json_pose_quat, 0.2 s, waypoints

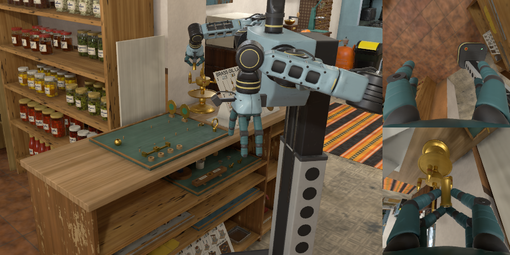R 214 -654 303, -9 -66 -75, 99 -15 1, 14, tips 18 -16 130, 19 15 131, -19 5 128, -19 -6 128. L 263 429 335, 0 0 -100, 0 -100 0, 112, tips 19 66 131, 19 -66 131, -19 -66 131, -19 66 131. Base. Camera 552 1350 751, -15 -92 -37, -99 16 1
{"right": {"position": [0.214, -0.654, 0.303], "rotation": [0.235, 0.709, 0.608, -0.267], "gripper": 0.014, "thumb": [0.018, -0.016, 0.130], "index": [0.019, 0.015, 0.131], "middle": [-0.019, 0.005, 0.128], "ring": [-0.019, -0.006, 0.128]}, "left": {"position": [0.263, 0.429, 0.335], "rotation": [0.000, 1.000, 0.000, -0.001], "gripper": 0.112, "thumb": [0.019, 0.066, 0.131], "index": [0.019, -0.066, 0.131], "middle": [-0.019, -0.066, 0.131], "ring": [-0.019, 0.066, 0.131]}, "base": [0.000, 0.000, 0.000]}

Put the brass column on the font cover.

{"right": {"position": [0.189, -0.705, 0.344], "rotation": [0.234, 0.716, 0.598, -0.274], "gripper": 0.001, "thumb": [0.018, -0.004, 0.126], "index": [0.019, -0.004, 0.122], "middle": [-0.019, -0.006, 0.122], "ring": [-0.019, 0.004, 0.123]}, "left": {"position": [0.264, 0.429, 0.335]}}
